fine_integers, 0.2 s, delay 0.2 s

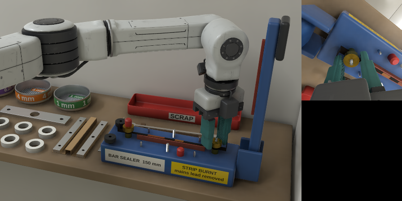R 742 -484 80, 0 0 -100, -56 83 0, 30. Camera -92 -416 618, 88 8 -48, 10 -99 3
74177,-48420,7965,9144,-30030,-10,2988

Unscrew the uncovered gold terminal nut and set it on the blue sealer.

73770,-48087,7996,19442,-24647,15,1888
